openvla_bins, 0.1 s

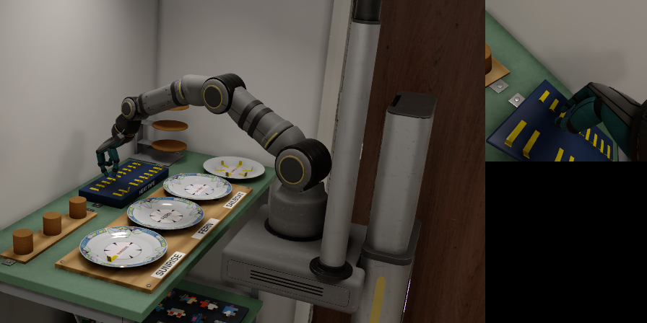R -378 33 1799, 7 96 29, -90 -6 42, 5, tips 13 27 104, 13 52 106, 5 37 62. Base. Camera 731, 8 -94 -34

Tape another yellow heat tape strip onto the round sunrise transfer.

128 132 130 128 127 128 18 128 128 128 128 128 128 128 128 128 128 128 128
